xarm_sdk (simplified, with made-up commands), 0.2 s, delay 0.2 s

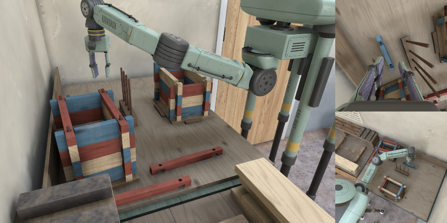R 758 -308 1018, 0 -1 -100, -92 39 0, 38. Base. Camera 843 673 1340, -32 -82 -47, -93 36 1
arm.set_servo_cartesian([758.4, -307.5, 1017.9, -179.8, -0.3, -113.1])
arm.set_gripper_position(269)
base.move(0.0, 0.0, 0.0)

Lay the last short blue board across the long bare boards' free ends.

arm.set_servo_cartesian([786.3, -303.5, 942.9, -179.7, -0.4, -95.1])
base.move(0.1, 0.0, 0.0)
